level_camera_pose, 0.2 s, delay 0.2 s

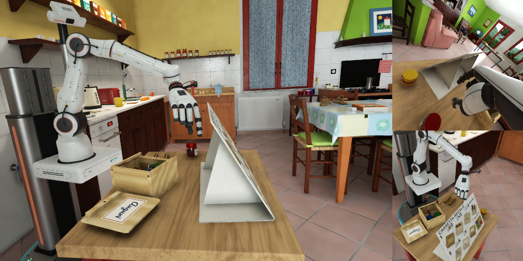R -37 220 950, 3 100 -6, 38 -7 -92, 18, tips 23 63 174, 31 142 178, 9 62 105, -14 57 94, -30 56 84. Base. Camera 1122, -1 23 97, 100 6 0
R491555487503600494538493408018t500500500i500500500m500500500r500500500l500500500 B500500500

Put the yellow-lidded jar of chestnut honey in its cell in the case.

R507559504503600494539493408018t500499501r500500499l500500499
